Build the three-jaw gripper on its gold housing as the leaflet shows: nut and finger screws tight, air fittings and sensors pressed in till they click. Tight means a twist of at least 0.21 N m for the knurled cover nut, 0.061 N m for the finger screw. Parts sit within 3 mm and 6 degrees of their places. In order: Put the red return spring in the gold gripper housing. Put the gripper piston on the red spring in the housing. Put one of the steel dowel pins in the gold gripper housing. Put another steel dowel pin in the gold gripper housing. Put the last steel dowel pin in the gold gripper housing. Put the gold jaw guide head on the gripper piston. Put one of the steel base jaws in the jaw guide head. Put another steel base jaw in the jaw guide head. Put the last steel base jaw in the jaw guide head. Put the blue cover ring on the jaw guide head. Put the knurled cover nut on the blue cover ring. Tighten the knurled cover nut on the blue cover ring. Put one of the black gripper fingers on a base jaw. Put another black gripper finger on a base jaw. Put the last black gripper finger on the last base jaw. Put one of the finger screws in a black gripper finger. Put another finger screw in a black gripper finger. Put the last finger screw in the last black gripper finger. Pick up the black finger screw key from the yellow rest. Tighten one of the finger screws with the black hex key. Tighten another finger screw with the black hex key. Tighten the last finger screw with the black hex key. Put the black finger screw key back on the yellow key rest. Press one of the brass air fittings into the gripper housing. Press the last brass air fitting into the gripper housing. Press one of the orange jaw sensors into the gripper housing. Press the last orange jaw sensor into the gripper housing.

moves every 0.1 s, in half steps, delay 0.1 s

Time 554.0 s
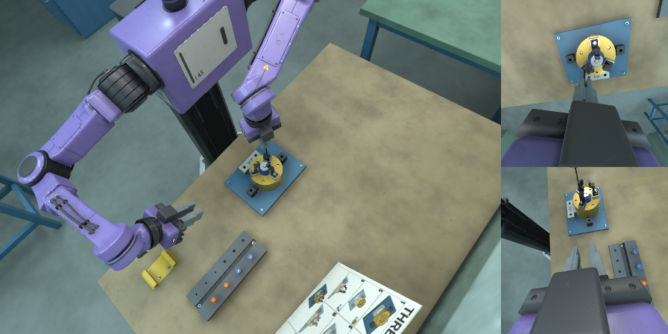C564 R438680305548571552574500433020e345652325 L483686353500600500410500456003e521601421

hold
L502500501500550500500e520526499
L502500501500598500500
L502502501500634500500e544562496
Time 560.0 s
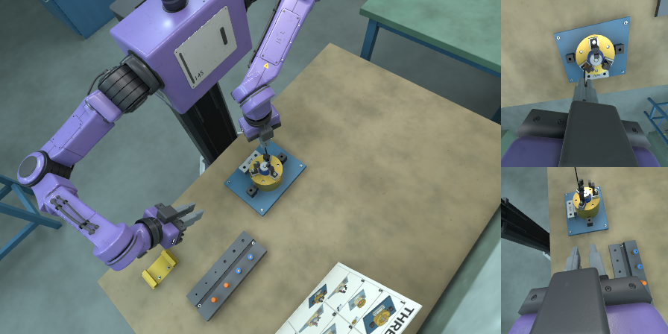C564 R438680305548570552574500433020e345652325 L483685353500600500410499456003e521601422

hold
hold
L502502501501500498500
L502504501
L502508501
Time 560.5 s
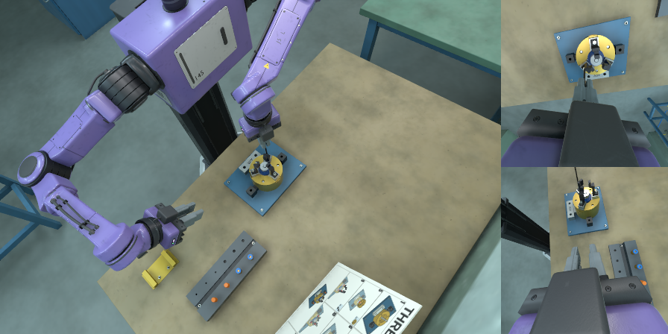C564 R438680305548570552574500433020e345652325 L483685353500600500410500456003e521601422

L500508500
L500506500
L500506500
hold
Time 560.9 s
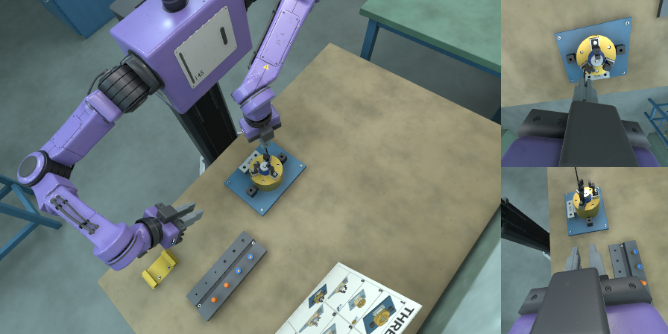C564 R438680305548571552574500433020e345652325 L483685353500600500410500455003e521601421

hold
L500502500
L500496500
hold
L501496498
L500502500
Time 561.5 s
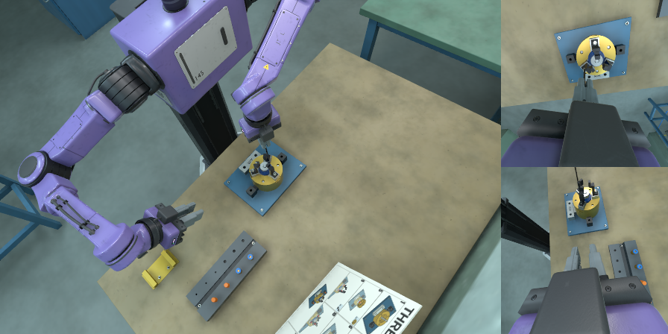C564 R438680304548570552574500433020e345652325 L483685353500600500410500456003e521601422

L500508500
hold
L500506500
hold
hold
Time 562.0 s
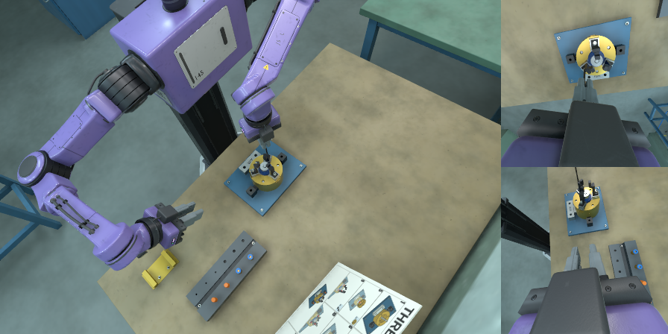C564 R438680305548571552574500433020e345652325 L483685352500600500410500455003e521601421

L500502500
L500496500
hold
L499496502
L499502502
L499508502e506508499
